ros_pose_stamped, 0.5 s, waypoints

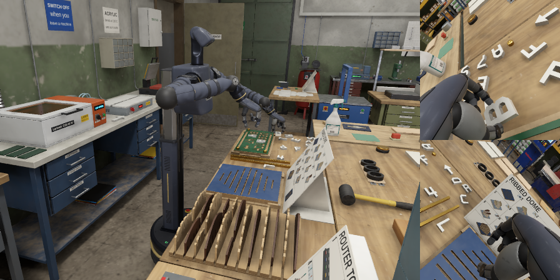R 426 -290 271, 0 0 -100, 96 29 0, 19, tips 15 23 125, 15 71 125, 6 44 74, -10 40 66, -21 39 59. L 527 316 70, 2 1 -100, -99 -13 -2, 21, tips 15 -21 124, 15 -69 125, 7 -43 65, -10 -41 57, -22 -41 52. Base. Camera 620 -1650 653, -27 91 -32, 96 29 2
right_pose: {position: {x: 0.4263, y: -0.2901, z: 0.2714}, orientation: {x: 0.594, y: 0.805, z: 0.001, w: 0.001}}
right_gripper: {position: 0.0194}
right_thumb: {thumb_x: 0.0145, thumb_y: 0.0229, thumb_z: 0.1246}
right_index: {index_x: 0.0150, index_y: 0.0709, index_z: 0.1253}
right_middle: {middle_x: 0.0064, middle_y: 0.0437, middle_z: 0.0739}
right_ring: {ring_x: -0.0100, ring_y: 0.0403, ring_z: 0.0658}
right_little: {little_x: -0.0213, little_y: 0.0391, little_z: 0.0594}
left_pose: {position: {x: 0.5268, y: 0.3157, z: 0.0701}, orientation: {x: -0.752, y: 0.659, z: -0.004, w: 0.010}}
left_gripper: {position: 0.0206}
left_thumb: {thumb_x: 0.0151, thumb_y: -0.0206, thumb_z: 0.1245}
left_index: {index_x: 0.0151, index_y: -0.0690, index_z: 0.1254}
left_middle: {middle_x: 0.0068, middle_y: -0.0434, middle_z: 0.0648}
left_ring: {ring_x: -0.0102, ring_y: -0.0411, ring_z: 0.0574}
left_little: {little_x: -0.0216, little_y: -0.0410, little_z: 0.0523}
base: {forward: 0.0000, left: 0.0000, turn_left: 0.000}

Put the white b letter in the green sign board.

right_pose: {position: {x: 0.4261, y: -0.2901, z: 0.2716}, orientation: {x: 0.594, y: 0.805, z: 0.000, w: 0.001}}
right_gripper: {position: 0.0196}
right_thumb: {thumb_x: 0.0147, thumb_y: 0.0223, thumb_z: 0.1238}
right_index: {index_x: 0.0148, index_y: 0.0705, index_z: 0.1252}
right_middle: {middle_x: 0.0063, middle_y: 0.0440, middle_z: 0.0736}
right_ring: {ring_x: -0.0102, ring_y: 0.0400, ring_z: 0.0656}
right_little: {little_x: -0.0208, little_y: 0.0392, little_z: 0.0591}
left_pose: {position: {x: 0.4578, y: 0.3463, z: 0.0759}, orientation: {x: -0.494, y: 0.869, z: -0.006, w: 0.002}}
left_gripper: {position: 0.0065}
left_thumb: {thumb_x: 0.0151, thumb_y: -0.0290, thumb_z: 0.1226}
left_index: {index_x: 0.0161, index_y: -0.0610, index_z: 0.1240}
left_middle: {middle_x: 0.0068, middle_y: -0.0444, middle_z: 0.0631}
left_ring: {ring_x: -0.0100, ring_y: -0.0427, ring_z: 0.0558}
left_little: {little_x: -0.0215, little_y: -0.0418, little_z: 0.0505}
